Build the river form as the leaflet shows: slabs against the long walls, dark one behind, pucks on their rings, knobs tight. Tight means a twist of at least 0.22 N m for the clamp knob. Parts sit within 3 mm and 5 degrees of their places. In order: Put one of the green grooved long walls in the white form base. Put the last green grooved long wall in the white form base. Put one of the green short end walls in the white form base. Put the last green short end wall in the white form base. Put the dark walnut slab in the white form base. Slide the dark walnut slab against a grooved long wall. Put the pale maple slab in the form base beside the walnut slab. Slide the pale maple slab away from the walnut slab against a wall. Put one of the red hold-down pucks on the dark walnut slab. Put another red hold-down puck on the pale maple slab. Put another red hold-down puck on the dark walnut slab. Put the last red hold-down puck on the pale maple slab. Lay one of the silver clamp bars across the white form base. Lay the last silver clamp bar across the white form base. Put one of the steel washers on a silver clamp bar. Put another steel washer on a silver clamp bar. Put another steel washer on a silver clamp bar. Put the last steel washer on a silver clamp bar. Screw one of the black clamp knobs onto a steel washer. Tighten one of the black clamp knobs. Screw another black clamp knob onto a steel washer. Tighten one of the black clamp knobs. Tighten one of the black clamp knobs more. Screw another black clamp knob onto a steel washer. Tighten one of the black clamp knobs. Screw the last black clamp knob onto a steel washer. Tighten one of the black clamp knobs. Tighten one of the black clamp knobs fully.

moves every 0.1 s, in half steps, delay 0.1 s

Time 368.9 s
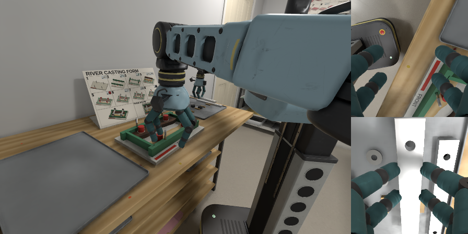C523 R545580541500600500567500575019t519483630i519518630m481518631r481483630e611499512 L497554338500600500405500532055t519536631i519464631m481464631r481536631e539506274

hold
hold
R495492483500490500500
R488486464500478500500
R475478430500458500500
R464472404500442500500
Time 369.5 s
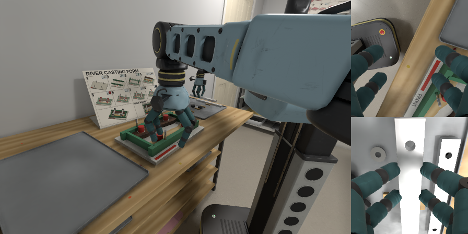C523 R544579538500600500562500579019t519483630i519518630m481518631r481483630e612498512 L497553339500600500405500532055t519536631i519464631m481464631r481536631e539506274

R454468384500430500500
R449466375500424500500
R450464371498422501500
R450464369498420499500
R450464369498420501500
